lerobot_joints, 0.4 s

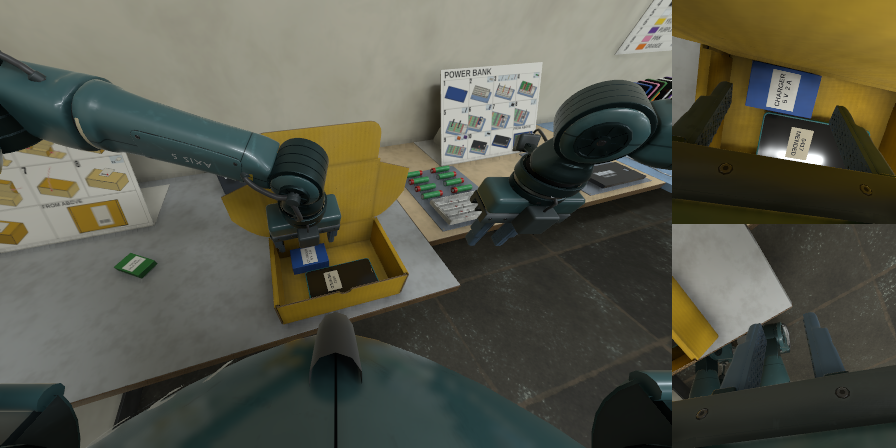R joints 123 68 -113 130 97 -85 62, 364 -261 141, 14 -1 -99, -2 -100 1, 35. L joints 110 22 -109 119 -96 78 -69, 399 59 90, 30 8 -95, 26 -97 0, 88. Torso joints 308. Base. Head 0 46. Camera 110 0 437, 70 0 -72, 0 -100 0
{"right_j1.pos": 122.8, "right_j2.pos": 67.6, "right_j3.pos": -112.5, "right_j4.pos": 130.2, "right_j5.pos": 96.9, "right_j6.pos": -85.1, "right_j7.pos": 61.8, "right_grip.pos": 32, "left_j1.pos": 109.9, "left_j2.pos": 22.4, "left_j3.pos": -108.5, "left_j4.pos": 119.2, "left_j5.pos": -95.9, "left_j6.pos": 78.2, "left_j7.pos": -68.5, "left_grip.pos": 80, "t1.pos": 307.7, "forward.pos": 0.0, "left.pos": 0.0, "turn_left.pos": 0.0, "pan.pos": 0.0, "tilt.pos": 45.9}

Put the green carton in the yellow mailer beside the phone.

{"right_j1.pos": 122.9, "right_j2.pos": 67.6, "right_j3.pos": -112.5, "right_j4.pos": 130.2, "right_j5.pos": 97.0, "right_j6.pos": -85.2, "right_j7.pos": 61.8, "right_grip.pos": 32, "left_j1.pos": 115.4, "left_j2.pos": 31.5, "left_j3.pos": -108.3, "left_j4.pos": 127.2, "left_j5.pos": -89.0, "left_j6.pos": 85.3, "left_j7.pos": -49.0, "left_grip.pos": 80, "t1.pos": 307.2, "forward.pos": 0.0, "left.pos": 0.0, "turn_left.pos": 0.0, "pan.pos": -0.1, "tilt.pos": 45.9}
